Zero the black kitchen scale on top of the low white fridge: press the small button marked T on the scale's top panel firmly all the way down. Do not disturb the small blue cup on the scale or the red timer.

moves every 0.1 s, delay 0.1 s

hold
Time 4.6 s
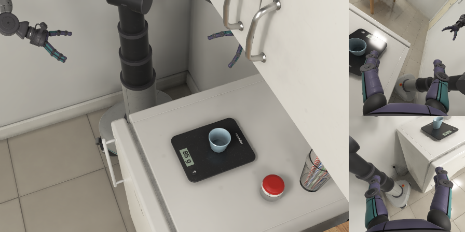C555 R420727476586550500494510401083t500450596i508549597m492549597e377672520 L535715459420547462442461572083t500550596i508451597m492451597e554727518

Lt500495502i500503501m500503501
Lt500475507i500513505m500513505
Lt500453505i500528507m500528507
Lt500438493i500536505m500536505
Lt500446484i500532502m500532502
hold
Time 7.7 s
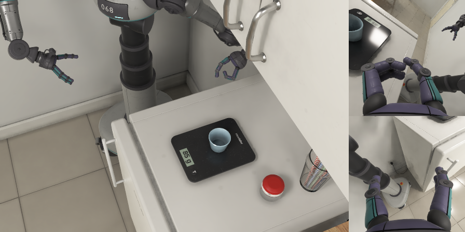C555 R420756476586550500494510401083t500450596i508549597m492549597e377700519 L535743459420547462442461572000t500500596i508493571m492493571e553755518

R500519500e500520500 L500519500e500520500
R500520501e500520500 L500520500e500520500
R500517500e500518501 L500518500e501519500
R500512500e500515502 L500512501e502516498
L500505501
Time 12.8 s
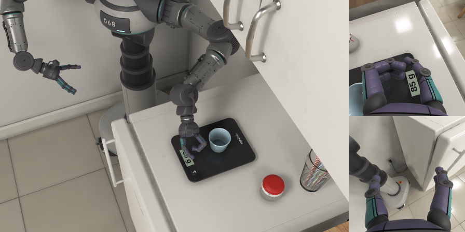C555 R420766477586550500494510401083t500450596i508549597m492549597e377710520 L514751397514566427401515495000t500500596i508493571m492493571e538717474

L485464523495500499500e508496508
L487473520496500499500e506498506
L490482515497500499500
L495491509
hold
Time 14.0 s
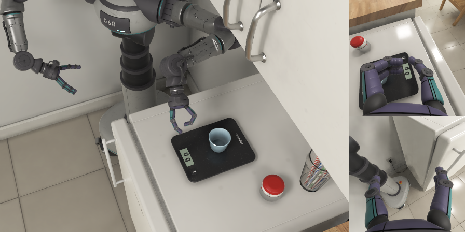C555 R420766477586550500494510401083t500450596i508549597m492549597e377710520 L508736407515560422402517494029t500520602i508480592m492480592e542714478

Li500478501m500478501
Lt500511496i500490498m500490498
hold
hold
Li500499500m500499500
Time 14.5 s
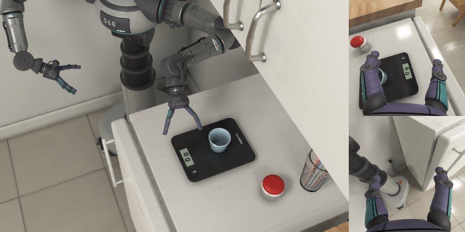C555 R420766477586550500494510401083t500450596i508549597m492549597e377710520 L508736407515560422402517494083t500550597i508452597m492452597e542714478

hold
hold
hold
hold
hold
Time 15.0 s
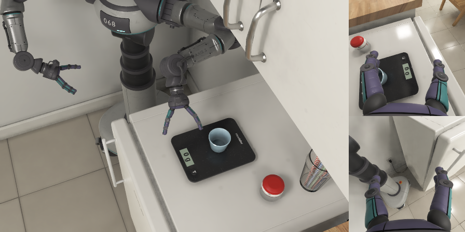C555 R420766477586550500494510401083t500450596i508549597m492549597e377710520 L508736407515560422402517494083t500550596i508451597m492451597e542714478

hold
hold
hold
hold
hold
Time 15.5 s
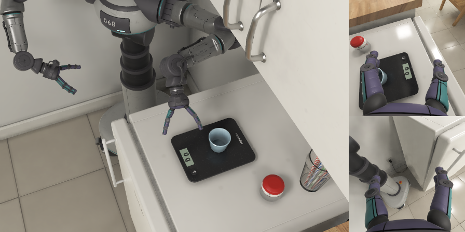C555 R420766477586550500494510401083t500450596i508549597m492549597e377710520 L508736407515560422402517494083t500550596i508451597m492451597e542714478

done
